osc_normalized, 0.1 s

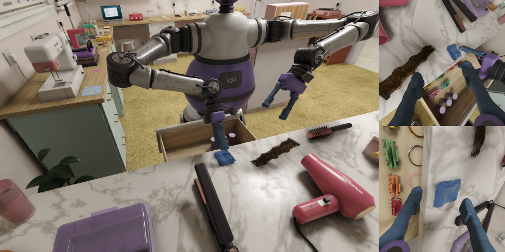R 490 -167 203, 61 2 -79, 79 -5 61, 70. L 495 23 327, 34 -63 -70, -24 -77 58, 70. Camera 971 -383 694, -78 16 -61, 23 97 -3

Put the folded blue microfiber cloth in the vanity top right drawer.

[-0.003, 0.004, -0.039, -0.028, -0.033, 0.029, -0.40, 0.000, 0.000, 0.000, 0.000, 0.000, 0.000, -0.40]
